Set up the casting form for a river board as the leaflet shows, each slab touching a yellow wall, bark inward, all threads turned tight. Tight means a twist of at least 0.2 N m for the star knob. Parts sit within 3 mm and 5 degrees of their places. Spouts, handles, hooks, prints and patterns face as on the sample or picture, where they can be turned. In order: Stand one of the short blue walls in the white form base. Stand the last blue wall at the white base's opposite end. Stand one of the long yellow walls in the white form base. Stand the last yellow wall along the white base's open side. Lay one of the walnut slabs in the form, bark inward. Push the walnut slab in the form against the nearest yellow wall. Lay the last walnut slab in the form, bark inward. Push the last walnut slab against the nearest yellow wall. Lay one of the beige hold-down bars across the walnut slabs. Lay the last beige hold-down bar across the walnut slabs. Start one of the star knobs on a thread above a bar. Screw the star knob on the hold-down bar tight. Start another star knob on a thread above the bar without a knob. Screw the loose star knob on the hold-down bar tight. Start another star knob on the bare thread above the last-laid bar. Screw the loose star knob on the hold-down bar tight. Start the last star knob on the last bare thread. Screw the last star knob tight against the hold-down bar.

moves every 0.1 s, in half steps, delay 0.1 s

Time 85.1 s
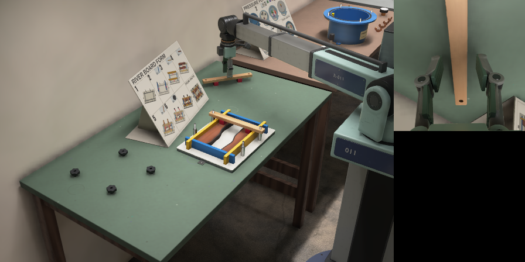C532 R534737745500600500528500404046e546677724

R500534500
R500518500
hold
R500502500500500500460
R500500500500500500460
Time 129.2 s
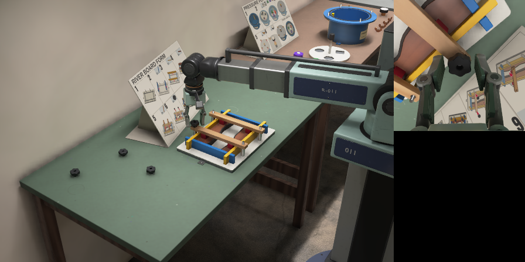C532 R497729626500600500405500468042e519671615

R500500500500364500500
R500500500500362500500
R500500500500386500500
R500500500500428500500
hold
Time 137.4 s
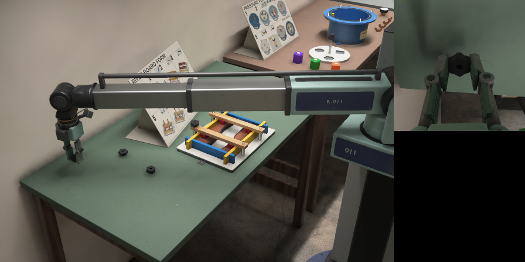C532 R398728575500600500588500453028e423670573

R603422547
R616448550
R623464553
R627478554
R627484556
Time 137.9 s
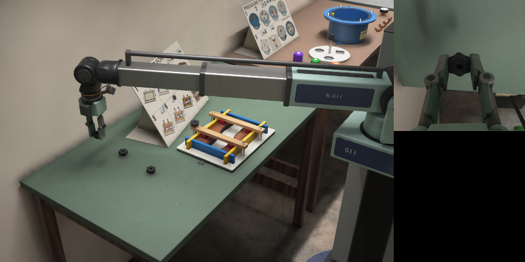C532 R419712585500600500588500453028e443656581

R629486556
R628488558
R626488561
R625488565500498500500
R621488566500484500500
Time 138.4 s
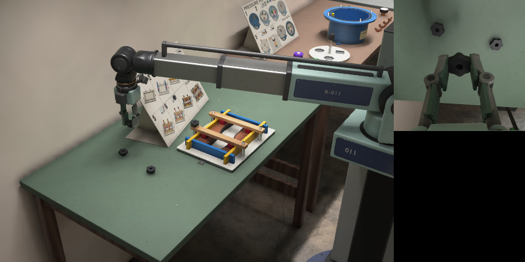C532 R445709597500600500588500453028e470654591

R615488567500470500500
R607488568500458498500
R603488569502454498500
R602488573502452500500
R601488576502450500500
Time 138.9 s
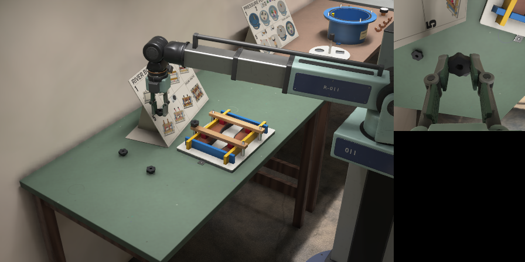C532 R469707611500600500596500472028e493652603

R599488578500450500500
R596488581500450498500
R594490583500452500500
R594492585502452500500
R594500585502450500500
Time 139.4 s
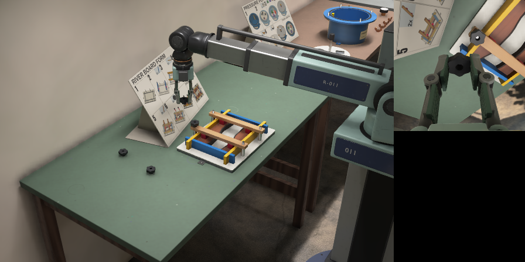C532 R489704627500600500600500507028e512649617

R594510583502450500500
R589528580500450500500
R582548573500452500500
R565570559500454498500
R547584542502456500500
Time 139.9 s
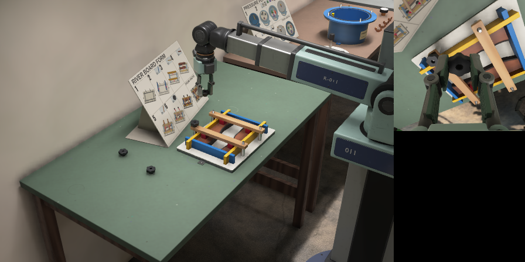C532 R508707645499600500591501542028e530653631

R527580523502464500500
R514566511502474500500
R505540505
R500520502500494500500
hold
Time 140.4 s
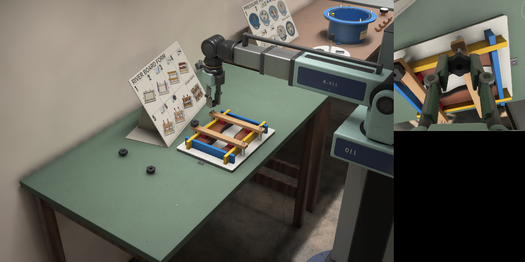C532 R515722650500600500579500562028e535665635

hold
hold
R500506498
R500514498
R500520498
R500520500
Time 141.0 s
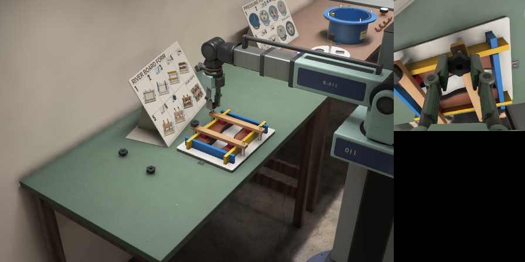C532 R515724650499600500578500562028e535666635

R500518500
R500516500
R500514500
R500512500
hold
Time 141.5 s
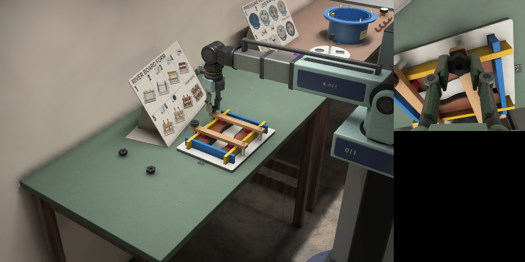C532 R515728650500600500578500562028e535670635

hold
R500504500500542500500
R500504500500586500500
R500502500500620500500
R500504500500632500500
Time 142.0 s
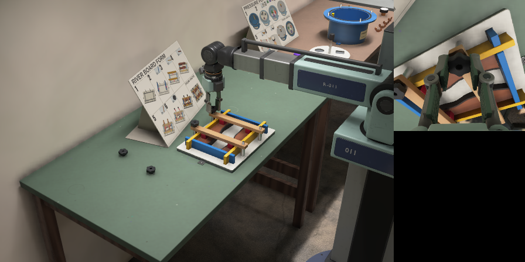C532 R515728650500600501592500539028e535670635

R500504500500636500500
R500504500500638500500
R500502500500638500500
R500502500500638500500
R500502500500636500500
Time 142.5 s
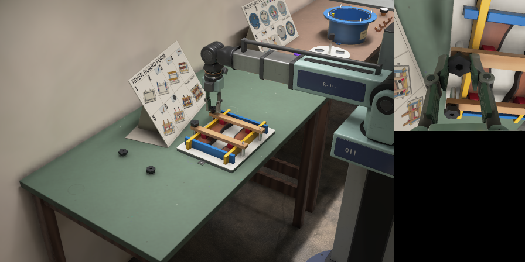C532 R515728650500600500585500447028e534670635

R502502500500636500500
R502504500500636500500
R502504500500638500500
R502502498500638500500
R502502498500638500500
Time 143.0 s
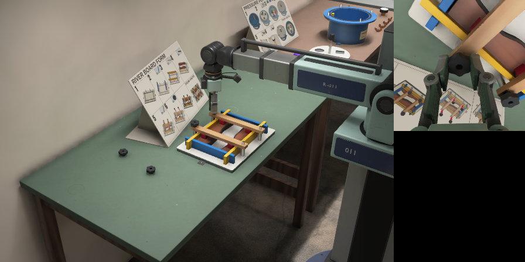C532 R515728651500600500504500400028e534670636

R502502498500638500500
R502502498500638500500
R502502498500638500500
R502502498500636500500
R502504498500636500500
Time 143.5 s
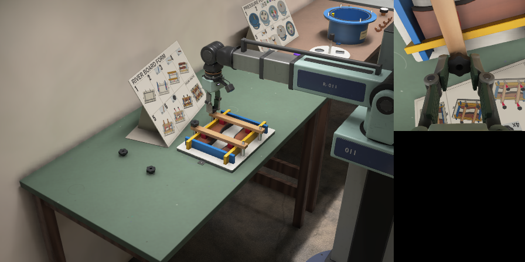C532 R515728651500600500419500441028e534670636

R502504498500636500500
R502502498500638500500
R502502498500638500500
R500502498500638500500
R500502498500636500500
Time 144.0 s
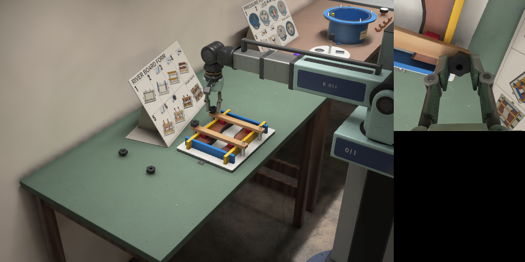C532 R515728651500600500406500533028e535670636

R500502498500636500500
R500502498500636500500
R500504498500638500500
R500504498500638500500
R500502498500638500500
